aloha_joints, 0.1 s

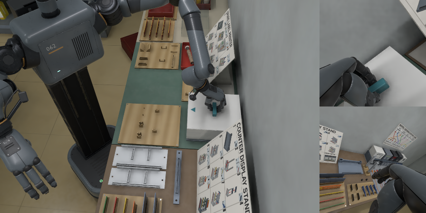R joints 34 71 0 122 69 -97 40, 539 -319 476, 0 0 -100, 100 0 0, 96, tips 17 -13 122, 29 106 123, 6 107 125, -18 107 121. L joints 76 83 -104 99 -133 52 -77, 543 409 122, 3 2 -100, -72 -70 -4, 12, tips 16 -33 123, 25 -61 125, 6 -61 124, -14 -42 57. Torso joints 735. Base. Camera 1017 -272 1125, -50 39 -77, 65 76 -5
[1.319, 1.442, -1.822, 1.719, -2.326, 0.907, -1.348, 0.12, 0.016, -0.033, 0.123, 0.025, -0.061, 0.125, 0.006, -0.061, 0.124, -0.014, -0.042, 0.057, 0.587, 1.248, -0.004, 2.135, 1.200, -1.701, 0.690, 1.00, 0.017, -0.013, 0.122, 0.029, 0.106, 0.123, 0.006, 0.107, 0.125, -0.018, 0.107, 0.121, 0.735, 0.000, 0.000, 0.000]

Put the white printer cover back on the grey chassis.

[1.300, 1.423, -1.822, 1.704, -2.344, 0.899, -1.328, 0.00, 0.022, -0.067, 0.106, 0.023, -0.040, 0.116, 0.006, -0.046, 0.116, -0.013, -0.042, 0.057, 0.585, 1.248, -0.003, 2.135, 1.200, -1.701, 0.689, 1.00, 0.017, -0.013, 0.122, 0.029, 0.106, 0.124, 0.006, 0.107, 0.125, -0.018, 0.107, 0.121, 0.735, 0.000, 0.000, 0.000]
